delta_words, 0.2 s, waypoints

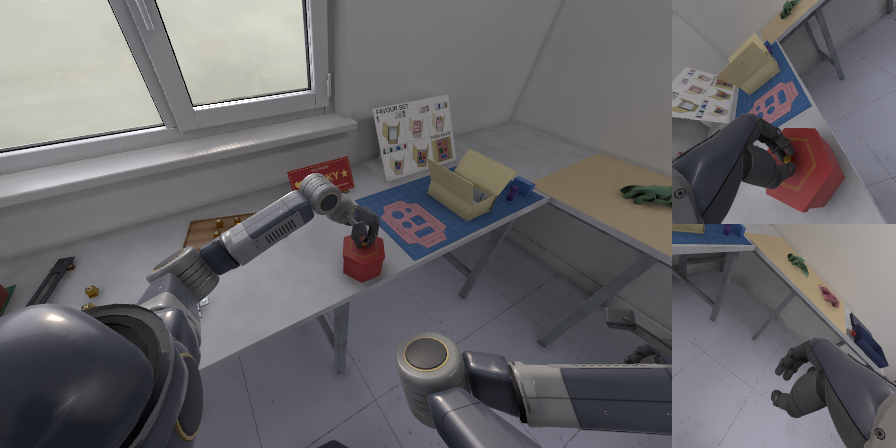R 496 479 143, 4 100 1, 82 -4 56, 21, tips 15 29 124, 24 64 126, 7 65 126, -10 40 66, -22 39 59. L 75 505 483, 3 100 2, -83 4 -56, 7, tips 15 -35 125, 24 -57 126, 6 -56 126, -10 -42 57, -22 -41 53. Base. Camera 605, 0 67 74, 100 0 0

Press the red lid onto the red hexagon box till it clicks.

R right 0 open 1t500500500i500500500m500500500r500500500l500500500 L near 1 tipaway 0 open 6t500504500i500497500m500497500r500501500l501500501 B500500500
